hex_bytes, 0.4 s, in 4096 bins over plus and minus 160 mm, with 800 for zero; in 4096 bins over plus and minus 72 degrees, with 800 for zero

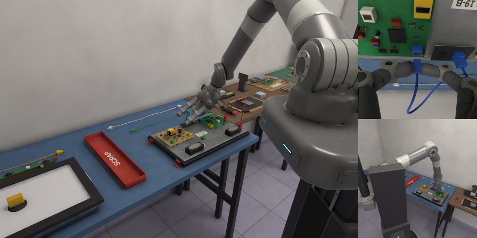R 125 570 1145, -29 91 29, -77 -4 -64, 11, tips 0 -18 158, 30 126 155, 0 16 160, -30 126 156. Base. Camera 1447, 1 46 89, 100 -3 0

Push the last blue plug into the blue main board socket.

8497FE85480D77D7F5FFF800800800800800800800800800800800800800800800
